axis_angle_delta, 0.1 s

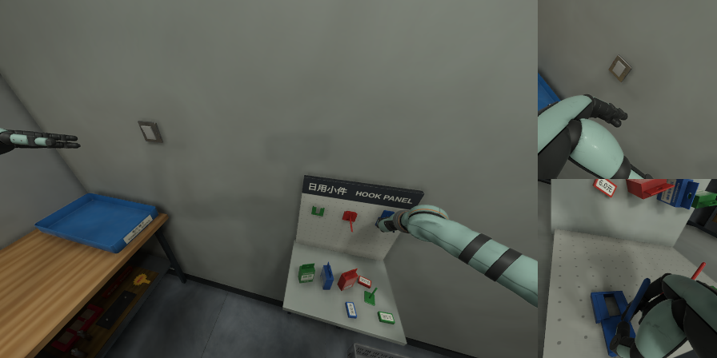R 628 -270 270, 90 -29 -32, -4 68 -73, 0, tips 15 31 90, 16 45 91, 6 37 54. L 279 466 624, 67 -70 -26, -63 -72 30, 81, tips 13 10 103, 18 -89 104, 3 -89 105. Base. Camera 83 24 750, 80 21 -57, 26 -97 0

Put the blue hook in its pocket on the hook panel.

right position: 0.0 0.0 -0.5; rotation: -0.57 -0.82 0.00 0.7; thumb: 0.0 0.3 -0.2; index: 0.1 -0.3 -0.2; middle: 0.0 0.0 0.0
left position: 0.0 0.0 0.0
base: 0.0 0.0 0.0
